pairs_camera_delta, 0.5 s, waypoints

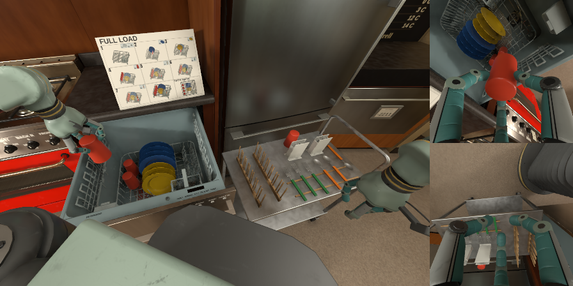R 402 185 472, 0 67 75, -94 -25 22, 34, tips 0 -25 146, 22 12 146, -21 12 147. L -435 -4 565, -2 53 85, 9 84 -53, 49, tips 0 33 146, 28 -15 146, -28 -16 146. Base. Head 20 48. Camera 915, 0 -67 -74

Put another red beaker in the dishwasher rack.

R: position x=+0 y=+0 z=+0 rotation rx=+0.0 ry=+0.1 rz=+0.0 grip=+1 index index_x=+0 index_y=+0 index_z=+1 middle middle_x=+0 middle_y=+0 middle_z=+0 | L: position x=-10 y=+136 z=+138 rotation rx=-0.9 ry=-0.2 rz=-1.3 grip=-15 thumb thumb_x=+0 thumb_y=-13 thumb_z=-5 index index_x=-14 index_y=+10 index_z=-5 middle middle_x=+15 middle_y=+10 middle_z=-5 | base forward=+0 left=+0 turn_left=+0.0
